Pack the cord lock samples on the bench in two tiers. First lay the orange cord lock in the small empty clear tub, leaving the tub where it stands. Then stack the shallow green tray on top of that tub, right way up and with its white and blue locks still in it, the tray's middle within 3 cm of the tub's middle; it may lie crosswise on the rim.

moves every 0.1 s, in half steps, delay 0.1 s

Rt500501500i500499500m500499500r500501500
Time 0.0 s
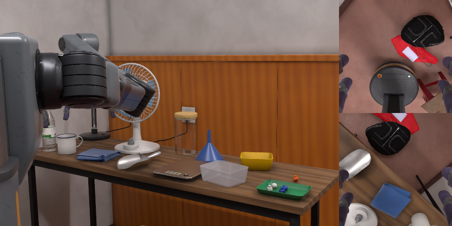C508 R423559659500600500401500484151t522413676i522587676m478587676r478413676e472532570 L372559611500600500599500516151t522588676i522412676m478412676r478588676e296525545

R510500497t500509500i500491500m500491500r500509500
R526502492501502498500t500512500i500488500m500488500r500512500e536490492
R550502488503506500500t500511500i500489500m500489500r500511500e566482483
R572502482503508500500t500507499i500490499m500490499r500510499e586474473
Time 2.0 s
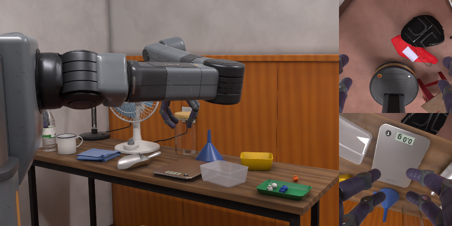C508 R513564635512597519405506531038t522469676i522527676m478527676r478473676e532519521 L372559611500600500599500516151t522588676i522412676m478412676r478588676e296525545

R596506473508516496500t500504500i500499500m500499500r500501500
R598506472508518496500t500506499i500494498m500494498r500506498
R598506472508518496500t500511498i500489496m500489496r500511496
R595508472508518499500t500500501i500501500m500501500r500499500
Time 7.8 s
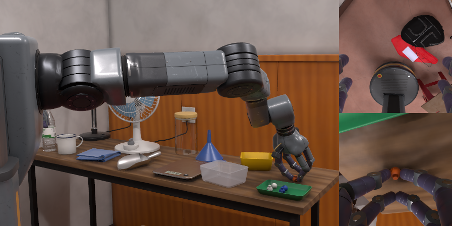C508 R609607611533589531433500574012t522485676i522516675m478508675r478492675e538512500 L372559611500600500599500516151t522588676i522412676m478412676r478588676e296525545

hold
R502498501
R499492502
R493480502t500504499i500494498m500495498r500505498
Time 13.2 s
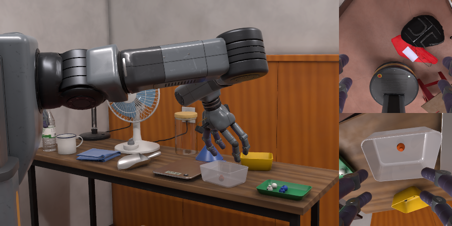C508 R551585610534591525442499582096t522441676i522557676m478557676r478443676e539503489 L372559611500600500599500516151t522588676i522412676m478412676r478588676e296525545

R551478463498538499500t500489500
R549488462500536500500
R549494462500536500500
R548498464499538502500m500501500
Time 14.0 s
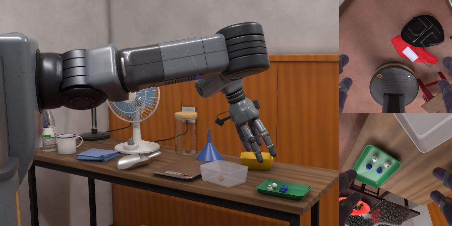C508 R573581593541591502496500600126t522427676i522572676m478572676r478427676e539501485 L372559611500600500599500516151t522588676i522412676m478412676r478588676e296525545

R544504463500536500500
R545508464500536500500
R545512464500536500500
R545518464498536499500
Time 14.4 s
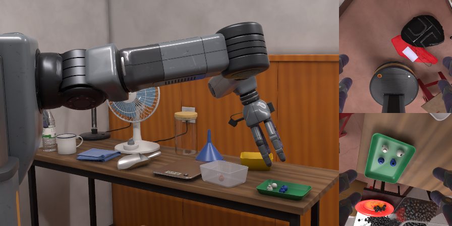C508 R583583585539592491524499597126t522427676i522572676m478572676r478427676e539501486 L372559611500600500599500516151t522588676i522412676m478412676r478588676e296525545

R546526463498536499500
R540540468500534500500
R531546473500530500500
R518544483500522500500
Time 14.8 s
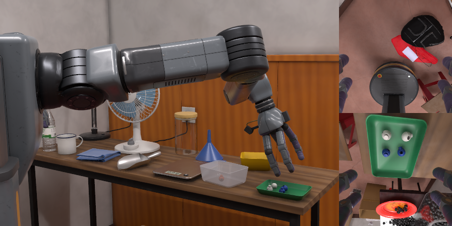C508 R592590577535591480550500587126t522427676i522572676m478572676r478427676e539502488 L372559611500600500599500516151t522588676i522412676m478412676r478588676e296525545

R509538492500512500500
R502520497500506500500
R498506499
hold
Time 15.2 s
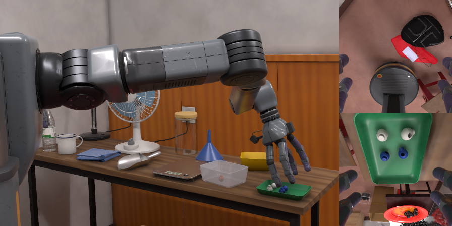C508 R594597575533592477557500582126t522427676i522572676m478572676r478427676e539505492 L372559611500600500599500516151t522588676i522412676m478412676r478588676e296525545

hold
R501510498
R500524500
R500534500
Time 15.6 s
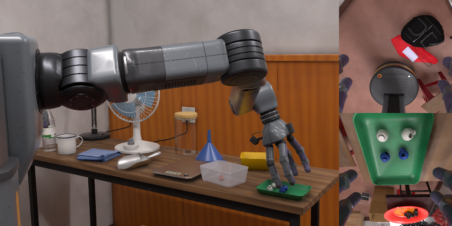C508 R594598575533592477557500582126t522427676i522572676m478572676r478427676e539505492 L372559611500600500599500516151t522588676i522412676m478412676r478588676e296525545

R498538499
R498532499
R498520499
R500508500
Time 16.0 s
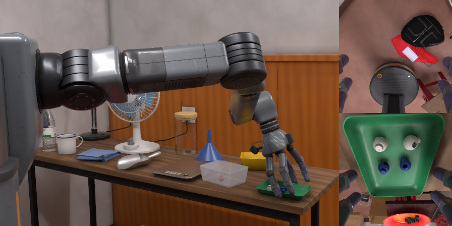C508 R594606574533591477557500582126t522427676i522572676m478572676r478427676e539506494 L372559611500600500599500516151t522588676i522412676m478412676r478588676e296525545

R500502500
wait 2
Rt500505500i500497500m500496500r500504500
Rt500513500i500489500m500488500r500511500
Ri500489500m500488500r500511500
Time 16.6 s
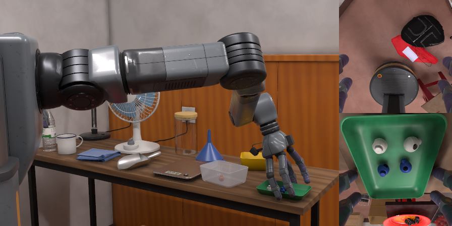C508 R594607574533592477557500582121t522430676i522570676m478570676r478429676e539507494 L372559611500600500599500516151t522588676i522412676m478412676r478588676e296525545

Ri500489500m500488500r500511500
Rt500504500i500489500m500489500r500512500
Rt500491500i500501500m500495500r500505500
Rm500495500r500505500
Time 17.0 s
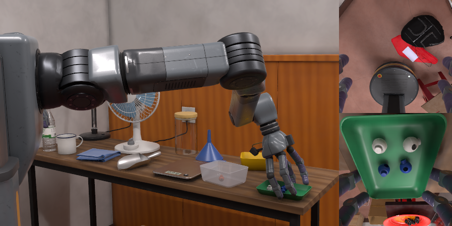C508 R594607575533592477557500582103t522438676i522560676m478555676r478444676e539507494 L372559611500600500599500516151t522588676i522412676m478412676r478588676e296525545

Rt500501500i500497500
Rt500511500i500488500m500490500r500510500
Rt500516500i500481499m500485499r500515499
Ri500482500m500484499r500516499
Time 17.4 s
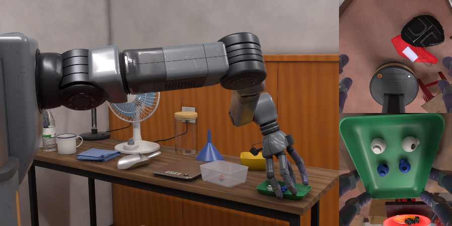C508 R594607575533592477557500582103t522437676i522559676m478553676r478446676e539507494 L372559611500600500599500516151t522588676i522412676m478412676r478588676e296525545

Rr500517499
hold
Ri500483499
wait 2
R498490503
R494480505
R491468508500494500500
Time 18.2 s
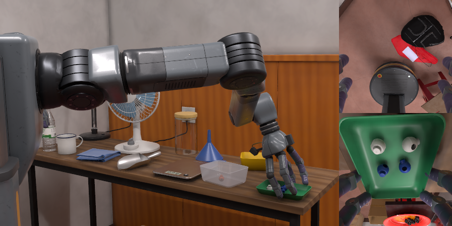C508 R594606575533591477557500582102t522437676i522559676m478553676r478446676e539507494 L372559611500600500599500516151t522588676i522412676m478412676r478588676e296525545

R487458510500488500500
R482450517500480500500e500492480
R479448521500472500500
R476450525500468500500
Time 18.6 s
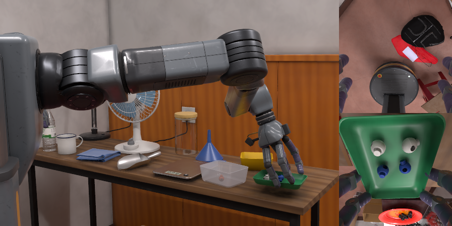C508 R591597578535592480549500587102t522437676i522559676m478553676r478446676e539505491 L372559611500600500599500516151t522588676i522412676m478412676r478588676e296525545

R474452528500466500500
R470458530500466500500
R467466533500466500500
R466472534500464500500
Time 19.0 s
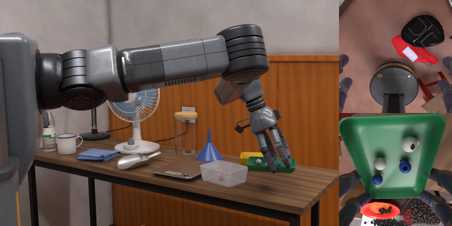C508 R585587584539591490525500597102t522437676i522559676m478553676r478446676e539502487 L372559611500600500599500516151t522588676i522412676m478412676r478588676e296525545

R466478534500464500500
R463484535500466500500
R462488536500466500500
R461494538500464500500
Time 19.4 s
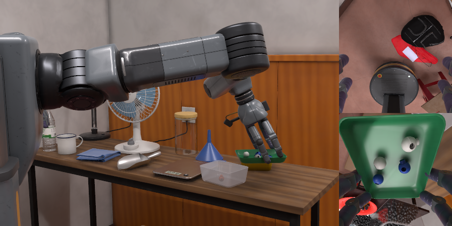C508 R578582592541591501498500600102t522437676i522559676m478553676r478446676e539501486 L372559611500600500599500516151t522588676i522412676m478412676r478588676e296525545

R459500537499464502500
R459502537500464503500
R458502538502466501500
R457502540503466500500
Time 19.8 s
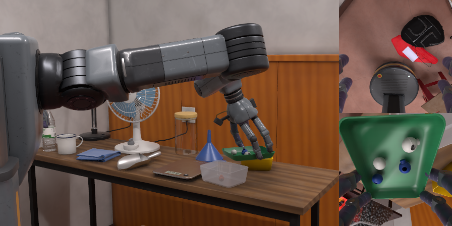C508 R569581601538592512470500595102t522437676i522559676m478553676r478446676e539501487 L372559611500600500599500516151t522588676i522412676m478412676r478588676e296525545

R457506540500464500500
R457512540500466500500
R457516540502470501500
R462518534500474500500
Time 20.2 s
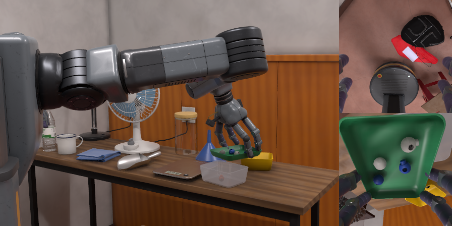C508 R559583611534591522446500584102t522437676i522559676m478553676r478446676e539503490 L372559611500600500599500516151t522588676i522412676m478412676r478588676e296525545

R466520527500480500500
R474518520502488501500
R485514513502492501500
R494508505
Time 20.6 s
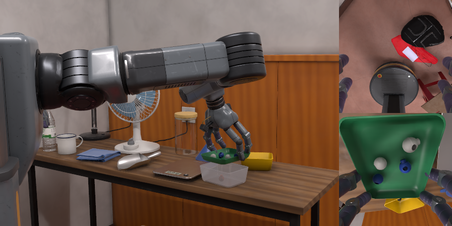C508 R551587617530592527433500575102t522437676i522559676m478553676r478446676e539505494 L372559611500600500599500516151t522588676i522412676m478412676r478588676e296525545

hold
hold
hold
hold
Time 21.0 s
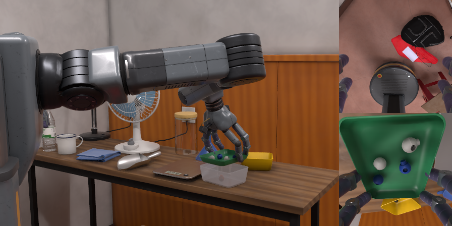C508 R551588618529592528432500573102t522437676i522559676m478553676r478446676e539506494 L372559611500600500599500516151t522588676i522412676m478412676r478588676e296525545

R500506500
R500512500
R498516499
R500516497
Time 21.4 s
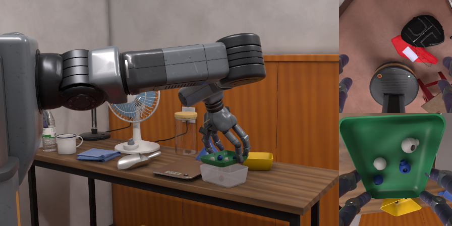C508 R551590618529592528432500573102t522437676i522559676m478553676r478446676e539506494 L372559611500600500599500516151t522588676i522412676m478412676r478588676e296525545

R500512500
R500508500
hold
hold
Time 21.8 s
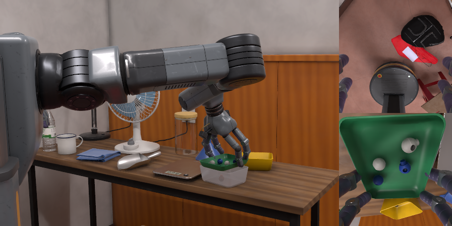C508 R551593618529592528432500573102t522437676i522559676m478553676r478446676e539506495 L372559611500600500599500516151t522588676i522412676m478412676r478588676e296525545

hold
Rt500506500i500491500m500491499r500509499
Rt500501500i500499500m500499500r500501500
Rt500499500i500501500m500502500r500498500
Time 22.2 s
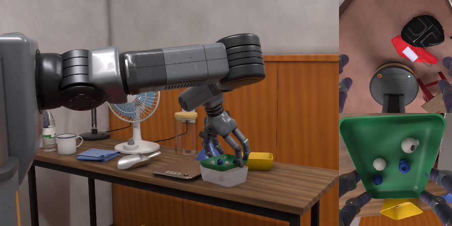C508 R551593618529591528432500573102t522437676i522559676m478553676r478446676e539506495 L372559611500600500599500516151t522588676i522412676m478412676r478588676e296525545

Rt500497500i500502500m500503500r500497500
Rt500496500i500503500m500505500r500495500
Rt500494500i500507500m500511500r500490500
Rt500494500i500510500m500514500r500487500
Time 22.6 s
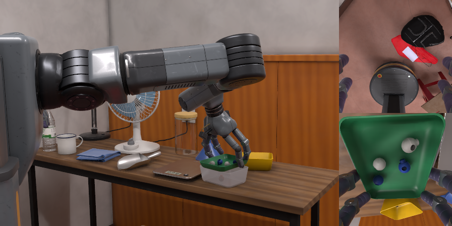C508 R551593618529592528432500573108t522434676i522561676m478555676r478444676e539506495 L372559611500600500599500516151t522588676i522412676m478412676r478588676e296525545

Rt500497500i500506500
Rt501500500i500503500
Rt500501500
Rt500501500r500499500
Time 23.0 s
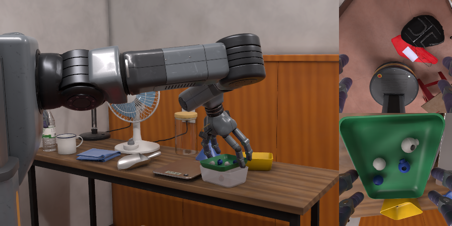C508 R551593618529592528432500573120t522430676i522569676m478569676r478431676e539506495 L372559611500600500599500516151t522588676i522412676m478412676r478588676e296525545

hold
R500494500
R500480500
R498462499
R497444498e501500488
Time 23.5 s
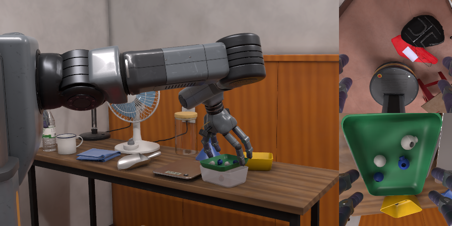C508 R551590618529592528432500573120t522430676i522570676m478569676r478431676e539506494 L372559611500600500599500516151t522588676i522412676m478412676r478588676e296525545

R493432490
R484424478
R474428465
R465434453
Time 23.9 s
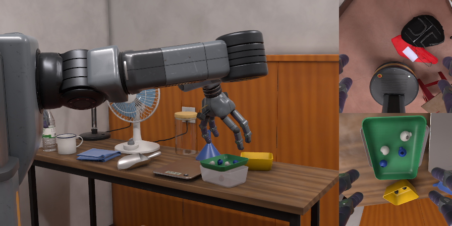C508 R548575615529591528432499573120t522430676i522570676m478569676r478431676e539504490 L372559611500600500599500516151t522588676i522412676m478412676r478588676e296525545

R460446447
R463456449
R469466456
R476474469
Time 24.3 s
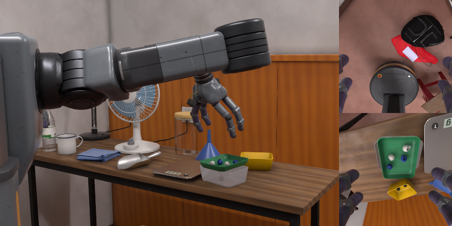C508 R540563604530591528432499573120t522430676i522570676m478569676r478431676e538498479 L372559611500600500599500516151t522588676i522412676m478412676r478588676e296525545

R485484481
hold
hold
hold
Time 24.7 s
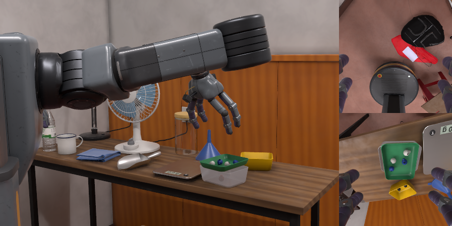C508 R537560600530591528432500573120t522430676i522570676m478569676r478431676e537496475 L372559611500600500599500516151t522588676i522412676m478412676r478588676e296525545

hold
hold
hold
hold
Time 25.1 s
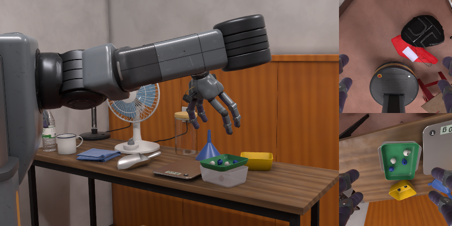C508 R537560600529592528432500573120t522430676i522570676m478569676r478431676e537497475 L372559611500600500599500516151t522588676i522412676m478412676r478588676e296525545

hold
hold
hold
hold
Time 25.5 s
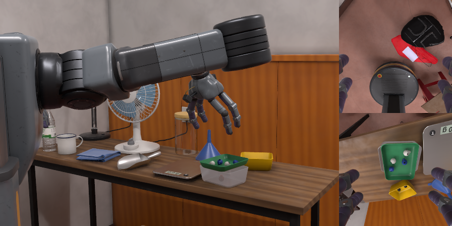C508 R537561600529592528432500573120t522430676i522570676m478569676r478431676e537497475 L372559611500600500599500516151t522588676i522412676m478412676r478588676e296525545

done
